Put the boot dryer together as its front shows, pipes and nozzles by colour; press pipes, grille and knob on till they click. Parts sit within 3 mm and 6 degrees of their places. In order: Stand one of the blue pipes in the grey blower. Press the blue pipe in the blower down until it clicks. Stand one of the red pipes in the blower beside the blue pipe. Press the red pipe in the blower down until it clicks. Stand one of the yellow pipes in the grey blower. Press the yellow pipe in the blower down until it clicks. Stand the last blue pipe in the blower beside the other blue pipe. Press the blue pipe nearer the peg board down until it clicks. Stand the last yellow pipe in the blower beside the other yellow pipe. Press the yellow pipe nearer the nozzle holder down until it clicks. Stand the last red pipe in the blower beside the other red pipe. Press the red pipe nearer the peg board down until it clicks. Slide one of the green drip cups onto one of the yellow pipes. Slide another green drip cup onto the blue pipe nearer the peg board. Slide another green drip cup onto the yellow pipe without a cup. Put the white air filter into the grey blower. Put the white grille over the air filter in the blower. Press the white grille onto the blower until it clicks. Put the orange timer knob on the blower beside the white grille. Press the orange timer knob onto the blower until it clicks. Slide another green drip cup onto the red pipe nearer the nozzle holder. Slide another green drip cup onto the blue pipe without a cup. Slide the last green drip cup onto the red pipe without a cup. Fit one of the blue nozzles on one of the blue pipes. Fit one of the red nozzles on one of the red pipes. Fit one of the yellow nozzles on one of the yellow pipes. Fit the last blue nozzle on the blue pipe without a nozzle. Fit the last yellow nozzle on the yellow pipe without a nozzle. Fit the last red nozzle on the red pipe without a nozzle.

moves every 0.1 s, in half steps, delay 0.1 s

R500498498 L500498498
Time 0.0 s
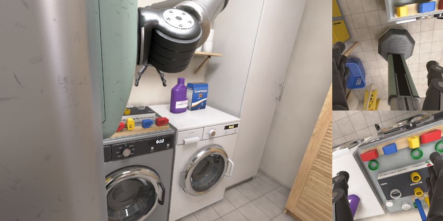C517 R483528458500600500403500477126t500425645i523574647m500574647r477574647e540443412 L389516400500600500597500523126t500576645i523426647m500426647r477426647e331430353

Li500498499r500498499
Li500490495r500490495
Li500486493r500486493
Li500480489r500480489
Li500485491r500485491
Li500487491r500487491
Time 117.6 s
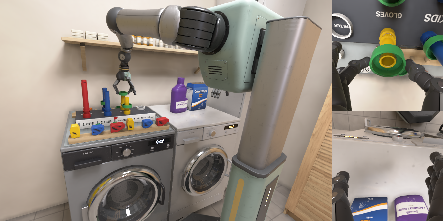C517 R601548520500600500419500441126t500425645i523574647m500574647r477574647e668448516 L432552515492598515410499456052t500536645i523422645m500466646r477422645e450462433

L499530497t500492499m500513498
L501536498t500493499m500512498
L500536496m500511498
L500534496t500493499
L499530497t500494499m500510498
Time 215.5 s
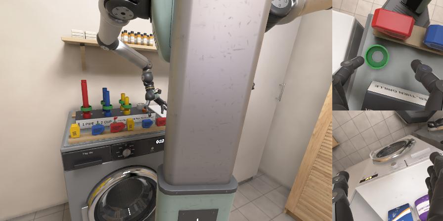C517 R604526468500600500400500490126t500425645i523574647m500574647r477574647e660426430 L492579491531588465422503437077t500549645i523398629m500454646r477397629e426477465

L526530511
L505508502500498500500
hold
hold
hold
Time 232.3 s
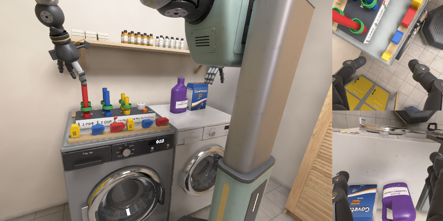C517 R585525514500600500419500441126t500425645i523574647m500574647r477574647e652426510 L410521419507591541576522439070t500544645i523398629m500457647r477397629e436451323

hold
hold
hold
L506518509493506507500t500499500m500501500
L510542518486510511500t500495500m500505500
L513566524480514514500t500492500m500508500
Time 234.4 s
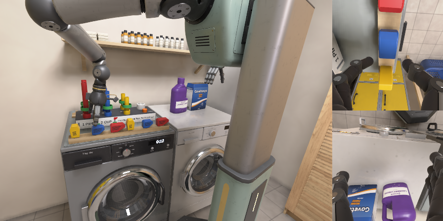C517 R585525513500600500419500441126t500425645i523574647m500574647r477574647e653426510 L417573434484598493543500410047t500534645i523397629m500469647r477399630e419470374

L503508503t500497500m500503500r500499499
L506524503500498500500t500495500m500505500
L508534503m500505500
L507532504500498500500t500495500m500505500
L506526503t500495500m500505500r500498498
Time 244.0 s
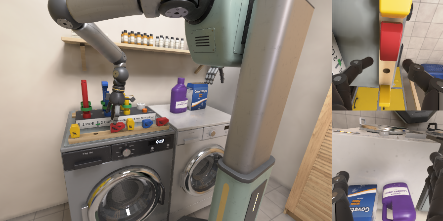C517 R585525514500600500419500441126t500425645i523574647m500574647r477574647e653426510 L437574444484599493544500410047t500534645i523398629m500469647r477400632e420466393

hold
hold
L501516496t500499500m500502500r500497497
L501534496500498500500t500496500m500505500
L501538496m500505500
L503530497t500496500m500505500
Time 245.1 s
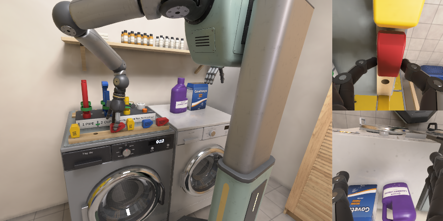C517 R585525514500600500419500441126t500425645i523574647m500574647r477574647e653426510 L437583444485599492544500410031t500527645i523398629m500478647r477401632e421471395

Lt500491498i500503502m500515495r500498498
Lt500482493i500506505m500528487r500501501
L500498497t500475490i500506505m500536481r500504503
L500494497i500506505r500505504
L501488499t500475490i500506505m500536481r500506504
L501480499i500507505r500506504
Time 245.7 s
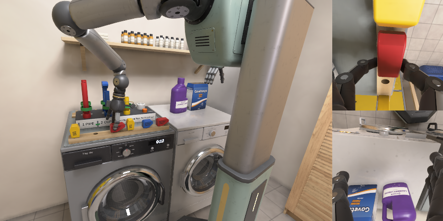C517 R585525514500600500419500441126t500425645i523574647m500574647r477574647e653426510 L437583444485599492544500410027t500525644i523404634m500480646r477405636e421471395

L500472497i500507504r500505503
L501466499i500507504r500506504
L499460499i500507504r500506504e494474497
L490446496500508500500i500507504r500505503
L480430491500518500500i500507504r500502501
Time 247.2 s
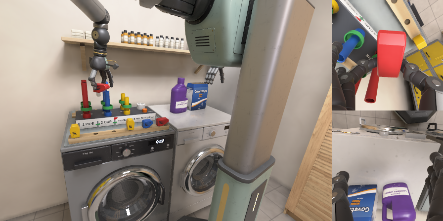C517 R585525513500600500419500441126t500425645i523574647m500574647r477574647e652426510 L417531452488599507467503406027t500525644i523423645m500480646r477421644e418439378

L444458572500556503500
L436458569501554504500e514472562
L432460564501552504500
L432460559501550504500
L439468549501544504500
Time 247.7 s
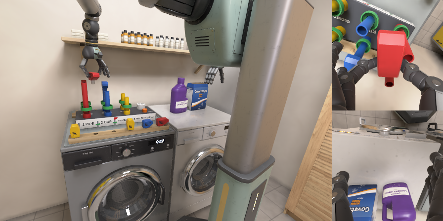C517 R585525514500600500419500441126t500425645i523574647m500574647r477574647e653426510 L399519474492599513421502438027t500525644i523423645m500480646r477422645e422432396

L450476538503534506500
L472486520501520504500
L491494503
hold
L501498496
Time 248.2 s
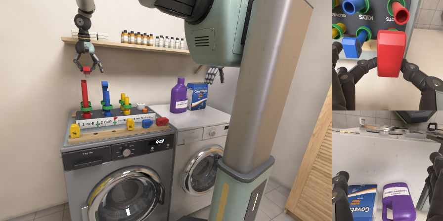C517 R585525514500600500419500441126t500425645i523574647m500574647r477574647e653426510 L390515482493599515410500456027t500525644i523423645m500480646r477422645e424431403

L500498500
L490500507
L481502515
L479502518
L480502517
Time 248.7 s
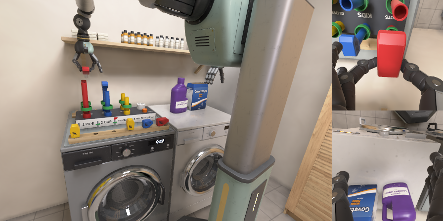C517 R585525514500600500419500441126t500425645i523574647m500574647r477574647e653426510 L388515484493599516410500456027t500525644i523423645m500480646r477422645e425432406

L480500514499500501500
L483500511
L486500508
L490500507
L494500503500502500500
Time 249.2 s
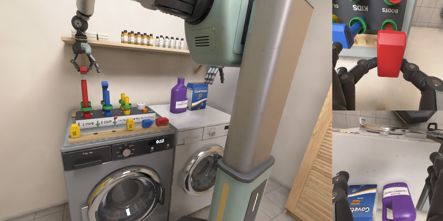C517 R585525514500600500419500441126t500425645i523574647m500574647r477574647e653426510 L382516488493599515410500456027t500525644i523423645m500480646r477422645e429434415

L497502500
L499506499
L500512497
L501518496
L501522496
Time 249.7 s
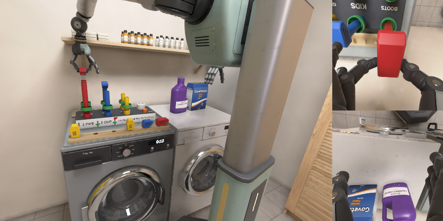C517 R585525514500600500419500441126t500425645i523574647m500574647r477574647e653426510 L381518489493599515410500457027t500525644i523423645m500480646r477422645e430436418

L501524496
L503524497
L501516499
L500510500
hold
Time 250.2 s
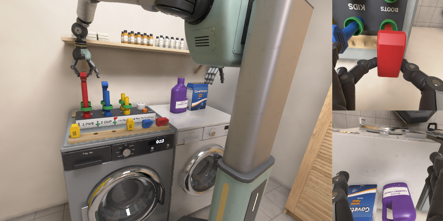C517 R585525514500600500419500441126t500425645i523574647m500574647r477574647e653426510 L381524489493599515410500457027t500525644i523423645m500480646r477422645e429439418

hold
hold
hold
hold
L501500499500498500500t500487496m500519493
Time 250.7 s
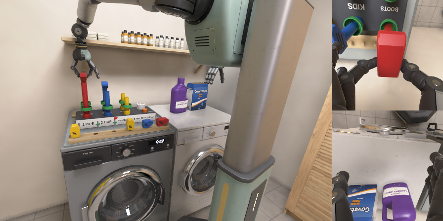C517 R585525514500600500419500441126t500425645i523574647m500574647r477574647e653426510 L381525490493599515410500457027t500525644i523423645m500480646r477422645e430439419

Lt500501500m500501500
Lm500499500
L501500496
Lt500500499
Lt500501500i500498499m500499500r500498499
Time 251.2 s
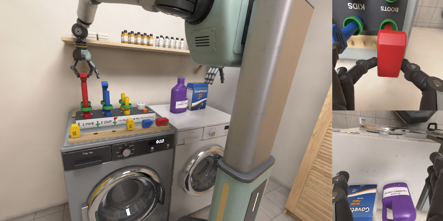C517 R585525514500600500419500441126t500425645i523574647m500574647r477574647e653426510 L381525490493599514410500456032t500527644i523423645m500478646r477422645e430440419

Lt500505500i500495498m500494500r500495498
Lt500509501i500486493m500489500r500487493
L503496497i500485492m500491500r500486492
L501488496t500504500i500487492m500496500r500487492
L503470494t500499500i500488491r500489492
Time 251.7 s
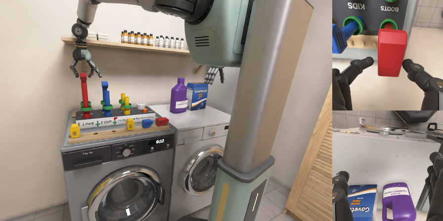C517 R585525514500600500419500441126t500425645i523574647m500574647r477574647e653426510 L381525490493599514410500456048t500535645i523409638m500469646r477410638e430439419

L506454486500498500500i500491493r500491493
L517452452501484499500r500493494
L528458420503468497500i500497497e463464396
L532472398506456497500r500497498e462478378
L532486393504450496500i500499499e470498381
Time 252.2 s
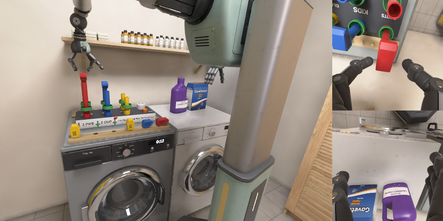C517 R585526514500600500419500441126t500425645i523574647m500574647r477574647e653426510 L385514479491598515418501442047t500533645i523399630m500468646r477398630e425432405

L531502394506448494500i500499499e478510387
L526516398507444496500
L519532403509440494500
L515548407510436493500
L511564417507438493500
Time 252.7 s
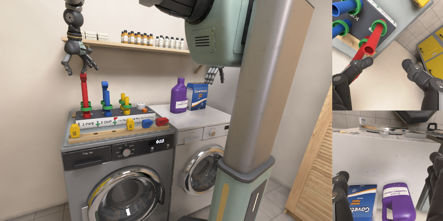C517 R585525514500600500419500441126t500425645i523574647m500574647r477574647e653426510 L391518451487598516460509409047t500533645i523398629m500469646r477397629e419436372

L508576428504442493500
L509586441500448494500
L513592448496452496500
L516594456494456497500e497522508
L516596459492458500500
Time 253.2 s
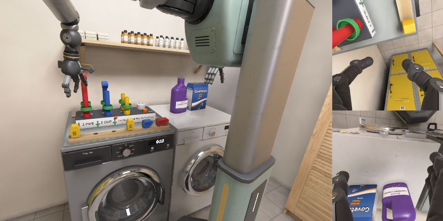C517 R585525514500600500419500441126t500425645i523574647m500574647r477574647e653426510 L393541433485598509510511401047t500533645i523398629m500469646r477397629e419447359

L517594463489462500500
L519596465489466500500
L516590473490472501500
L511576480490478501500
L509542489
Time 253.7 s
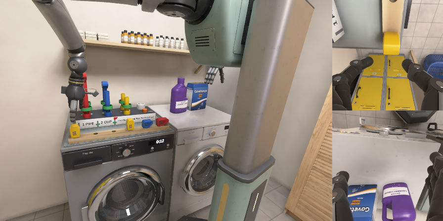C517 R585525514500600500419500441126t500425645i523574647m500574647r477574647e653426510 L397567425484599494541501409047t500533645i523398629m500469646r477397629e418455367

L504512496
hold
hold
hold
L501516499500498500500t500498500m500502500e500504514
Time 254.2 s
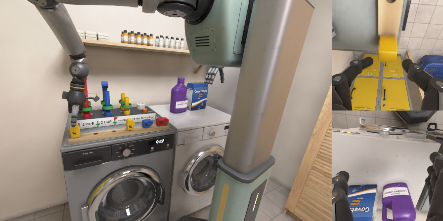C517 R585525513500600500419500441126t500425645i523574647m500574647r477574647e653426510 L398571424484598492543500410047t500533645i523398629m500469646r477397629e418457370

L501534501500496500500t500495500m500505500e500512523
L503538500500496500500e500514520
L503530500t500495500m500505500e500514517
L501518499t500495500m500505500
L503510497t500495500m500505500
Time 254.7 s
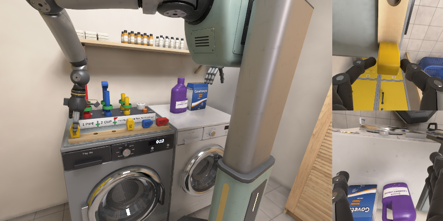C517 R585525514501600500419500441126t500425645i523574647m500574647r477574647e653426510 L398579424485598492546500411037t500528645i523398629m500474646r477397629e418460373

L503506497t500495500m500505500
Lt500498500m500499500
Lt500492498i500501502m500514496r500502501
Lt500483494i500503503m500528489r500504504
Lt500476489i500506505m500537481r500506505
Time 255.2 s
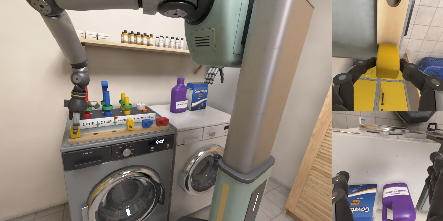C517 R585525514500600500419500441126t500425645i523574647m500574647r477574647e653426510 L398580424485598492546500411029t500525645i523398629m500477646r477399630e418461374

L501498499i500506505m500535482r500506505
L501492499t500475490i500506505m500536482r500506505
L501486499i500506505r500506505
L501480499i500507505r500507505
L501474499i500507504
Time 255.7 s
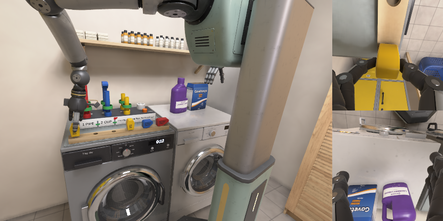C517 R585525514500600500419500441126t500425645i523574647m500574647r477574647e653426510 L398578424485598492546500411027t500523644i523406637m500478646r477407637e418460374

L501466499i500506504
L501458499i500507504r500503502
L504442501499502499500i500507504r500503502
L510426507496508496500i500504502e499468499
L522416523494520491500i500503501e500460511
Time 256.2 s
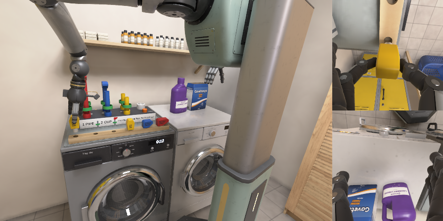C517 R585525514500600500419500441126t500425645i523574647m500574647r477574647e653426510 L398566425485599492544499410027t500523644i523417643m500478646r477413641e418456370

L538416539494536489500i500503501
L550424551497548489500
L559436560500556489500i500503501
L563446567503562489500
L562454571506562492500
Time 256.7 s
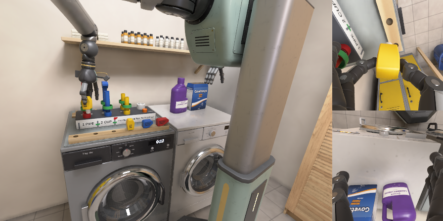C517 R585525514501600500419500441126t500425645i523574647m500574647r477574647e652426510 L410546438491599495504495400027t500523644i523421645m500478646r477414642e418447373

L560460573507562493500e504474547
L560464578509562494500
L556468580509560497500
L553470585508560500500
L549474590508556500500
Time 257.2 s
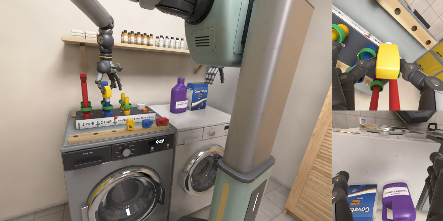C517 R585525514500600500419500441126t500425645i523574647m500574647r477574647e653426510 L426536459495600505448502415027t500523644i523422645m500478646r477414642e419441386

L543480592507550501500e518482575
L532484595507544504500e522484577
L523488601508540506500e528492582
L515494601506532506500e533498585
L505498602506524506500e540500589
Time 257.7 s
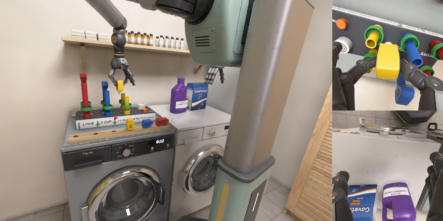C517 R585525514500600500419500441126t500425645i523574647m500574647r477574647e653426510 L435532486496599513417504445027t500523644i523422645m500478646r477414642e424437406

L495504603504518507500
L488506602503512506500
L486510583501506504500
L485512562501502504500
L490506532
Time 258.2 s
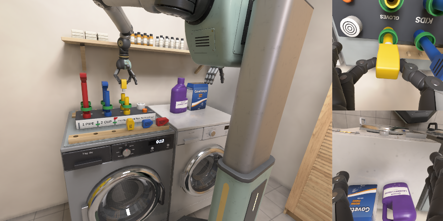C517 R585526514500600500419500441126t500425645i523574647m500574647r477574647e653426510 L434534513494599515410501456027t500523644i523422645m500478646r477414642e436439429

L496500507
hold
L499498493501500501500
hold
hold
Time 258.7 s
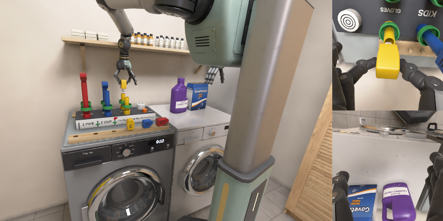C517 R585525514500600500419500441126t500425645i523574647m500574647r477574647e653426510 L433535515492599515410500456027t500523644i523422645m500478646r477414642e440441433

hold
L500498497
L500500494
L497504491501498499500
L496508490
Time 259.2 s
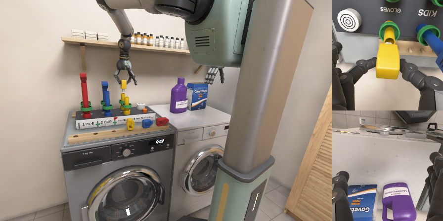C517 R585526514500600500419500441126t500425645i523574647m500574647r477574647e653426510 L433535515492599515410500456027t500523644i523422645m500478646r477414642e440441433

L499510493500500497500
L500516497
L500522497500500500500
L501524496
L501524496
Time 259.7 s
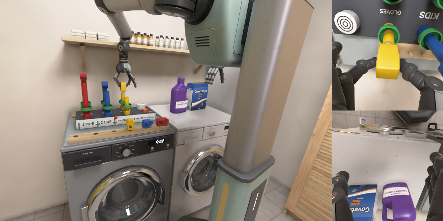C517 R585526514500600500419500441126t500425645i523574647m500574647r477574647e653426510 L432540515493599515411501455027t500523644i523422645m500478646r477414642e439444433

L500520497
L499514496
hold
L501504496
hold
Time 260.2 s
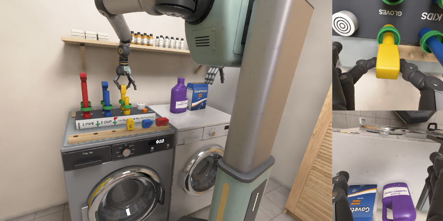C517 R585525514500600500419500441126t500425645i523574647m500574647r477574647e653426510 L432544515493599516411501455027t500523644i523422645m500478646r477414642e439446434

hold
Lt500487496m500520493
L501504496500498500500t500501500m500501500
Lm500499500
L501504496500502500500
Lt500500499
L499498496t500501500m500499500
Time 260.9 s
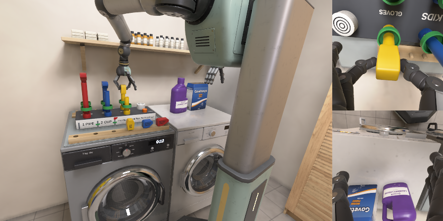C517 R585526514500600500419500441126t500425645i523574647m500574647r477574647e653426510 L432544515493599516411501455031t500526644i523422645m500476646r477414642e439447434

Lt500504500i500498499m500495500r500499499
Lt500508500i500488494m500491500r500492494
L500494497t500508501i500483491m500493500r500491494
L500490497t500504501m500496500r500489492
L500474497i500488491m500499500r500490492
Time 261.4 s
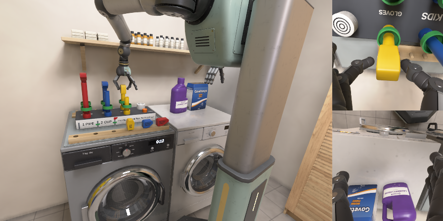C517 R585525514500600500419500441126t500425645i523574647m500574647r477574647e653426510 L432544515493599516410501456045t500532644i523412640m500469646r477408638e439446433

L503458492501496499500i500492494r500495496e500474497
L519462465501478496500i500493494e480474472
L536478434501458493500r500496496e465490453
L547498417502444490500e460506444
L553510414502440487500r500497497e465516450
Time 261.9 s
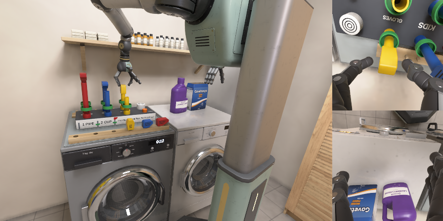C517 R585526514500600500419500441126t500425645i523574647m500574647r477574647e653426510 L436537508493599515419503442047t500533645i523399630m500468646r477400632e434442427

L556516414499438487500e471522456
L559518417497438486500e478524463
L563522421494438486500e482526470
L562528426492440486500e487530479
Re494496503 L561540431492442489500r500496496e493534490
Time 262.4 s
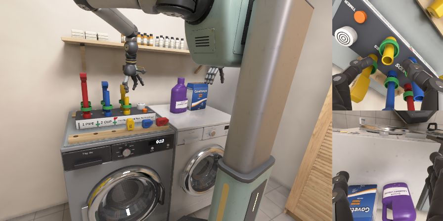C517 R585525514500600500419500441126t500425645i523574647m500574647r477574647e653426510 L452541486497599511465509407047t500533645i523398630m500468646r477400632e426447414

L560552435492444491500e499540496
L558560445493446493500
L556572448493448496500
L551574455494452497500
L547578459494456500500
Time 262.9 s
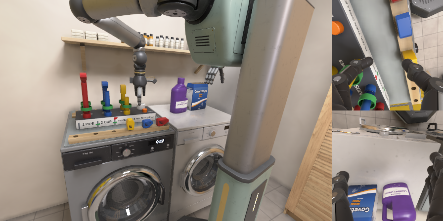C517 R585525514500600500419500441126t500425645i523574647m500574647r477574647e653426510 L468556470500600504516504401047t500533645i523398630m500468646r477400632e426458413

L540576466496464501500
L530564476497474500500e515544513
L516538485499486499500e510524507
Le503504503
hold
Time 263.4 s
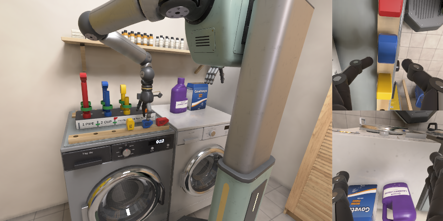C517 R585525514500600500419500441126t500425645i523574647m500574647r477574647e653426510 L477574463500600500544500410047t500533645i523398630m500468646r477400632e430471417

hold
hold
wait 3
L499500496
hold
hold
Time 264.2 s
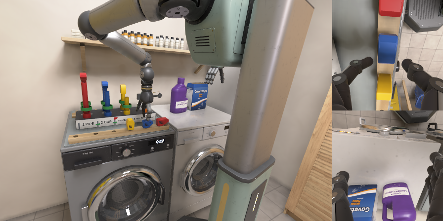C517 R585525514500600500419500441126t500425645i523574647m500574647r477574647e653426510 L477574463500600500544500410047t500533645i523398630m500468646r477400632e429471416

L500498497
L500508497t500496500m500503500r500497497
L500526500t500495500m500505500
L500536500t500495500
L499534501501500501500t500494500m500505500r500497497
L497526500t500494500m500505500
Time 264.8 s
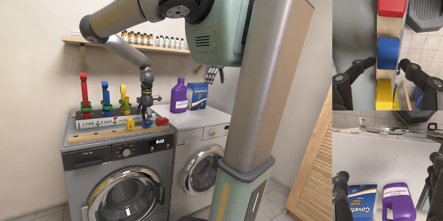C517 R585525514500600500419500441126t500425645i523574647m500574647r477574647e653426510 L477580463500600500544500410038t500529645i523398630m500473646r477401632e430474417

L500518497t500494500m500505500
L500508497t500494500m500505500
L500502497t500495498m500506498
Lt500486495i500504503m500521493r500499499
Lt500478490i500506505m500533484r500502502
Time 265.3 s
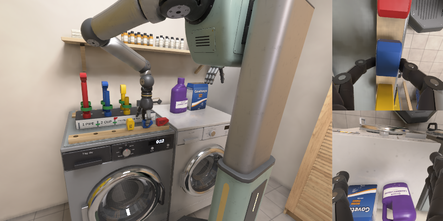C517 R585525514500600500419500441126t500425645i523574647m500574647r477574647e653426510 L477583463500600500544500410030t500524645i523398630m500476646r477401633e431476417

L499498499t500475489i500506505m500537482r500505504
L500492497t500475489i500506505m500537482r500505504
L500484497i500506505r500505504
L500476497i500507505r500505503
L500468497t500476490i500507504
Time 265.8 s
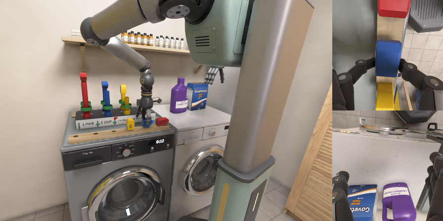C517 R585525514500600500419500441126t500425645i523574647m500574647r477574647e653426510 L476581463500600500544500410027t500522644i523407637m500477646r477408638e431476417

L501462499i500504503r500503502
L494454500500506500500i500505503r500505503
L482440504500516500500e489458497
L469426508500530500500i500502501e485442493
L455420514500542500500i500501501r500503501e482436484
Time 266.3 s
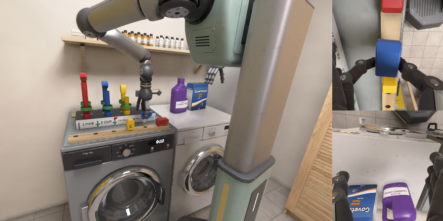C517 R585526514500600500419500441126t500425645i523574647m500574647r477574647e653426510 L474568464499600501536501407027t500522644i523415642m500477646r477415642e429469416

L445418515500550500500e485424484
L439420518500554500500i500501500r500503501e487416484
L433424521500556500500i500497498r500504502e490426482
Re496498501 L429428522500556500500
L426434525501556499500
